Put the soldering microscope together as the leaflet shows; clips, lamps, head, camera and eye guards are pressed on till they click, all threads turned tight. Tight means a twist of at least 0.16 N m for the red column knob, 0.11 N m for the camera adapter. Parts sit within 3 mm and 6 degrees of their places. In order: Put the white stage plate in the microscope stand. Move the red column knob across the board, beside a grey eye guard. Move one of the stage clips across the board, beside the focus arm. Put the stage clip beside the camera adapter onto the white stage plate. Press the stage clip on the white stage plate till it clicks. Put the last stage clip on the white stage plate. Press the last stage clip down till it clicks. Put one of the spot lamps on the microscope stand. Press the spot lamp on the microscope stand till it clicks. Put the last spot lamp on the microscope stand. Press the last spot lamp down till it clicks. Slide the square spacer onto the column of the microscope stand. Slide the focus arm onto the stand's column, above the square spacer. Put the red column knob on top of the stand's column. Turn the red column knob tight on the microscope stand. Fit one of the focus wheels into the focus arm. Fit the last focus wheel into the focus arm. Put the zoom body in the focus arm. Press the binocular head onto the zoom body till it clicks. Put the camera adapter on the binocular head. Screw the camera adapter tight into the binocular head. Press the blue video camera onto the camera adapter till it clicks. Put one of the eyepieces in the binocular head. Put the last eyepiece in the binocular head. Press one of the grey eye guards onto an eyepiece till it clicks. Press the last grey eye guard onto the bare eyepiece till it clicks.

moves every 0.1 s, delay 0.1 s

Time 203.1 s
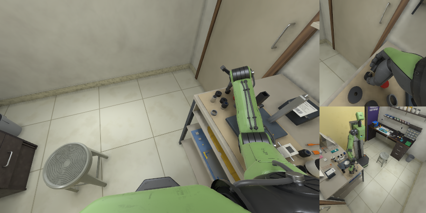C555 R603640382497598518584493553035t515522624i523572625m507571625r490540566e582612287

R500512500500499500500
R500509500
R500507500500499500500
hold
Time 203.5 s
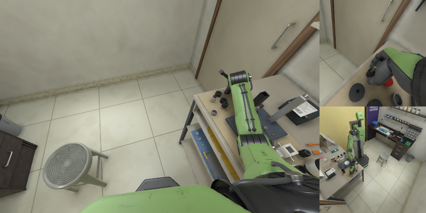C555 R603646382496598518584493555035t515522624i523572625m507571625r490540566e581614286

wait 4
R499499500
hold
hold
hold
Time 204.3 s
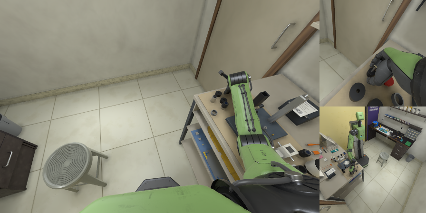C555 R602646382496598518583493555035t515522624i523572625m507571625r490540566e581614286

Rt500506500i500496500m500495500
hold
Rm500495500
Rt500505500i500496500m500495500
Rt500504500i500496500m500495500
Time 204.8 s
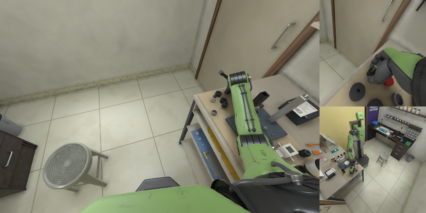C555 R602646382496598518583493555024t515528624i523567625m507566625r490540566e581614286

Rt500504500i500496500m500495500
Rt500499500i500496500m499500500
Rt500502499i500501500m500499499
Rt501510497i500497499m500495498r500500499
